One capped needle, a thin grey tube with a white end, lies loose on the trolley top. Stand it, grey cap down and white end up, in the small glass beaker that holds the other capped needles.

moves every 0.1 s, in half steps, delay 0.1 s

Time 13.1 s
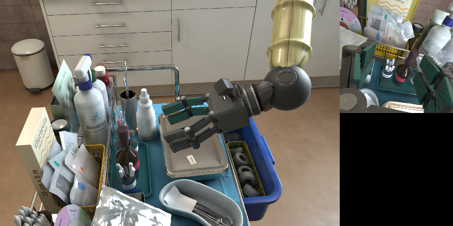C539 R501607369408538496495500600070e587529472

R498500499
hold
hold
hold
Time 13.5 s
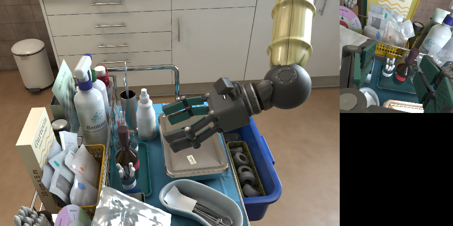C539 R501607369408539495495500600070e587529473

hold
R500500500
hold
hold
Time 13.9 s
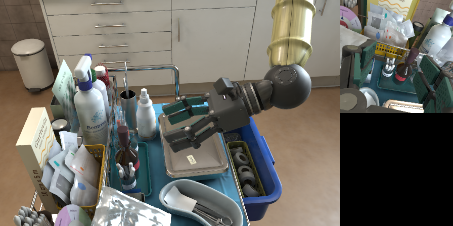C539 R500607369408539496495500600070e587529473

hold
hold
hold
hold
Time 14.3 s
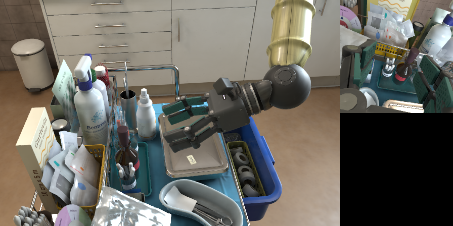C539 R500607369408539496495500600070e587529473

done
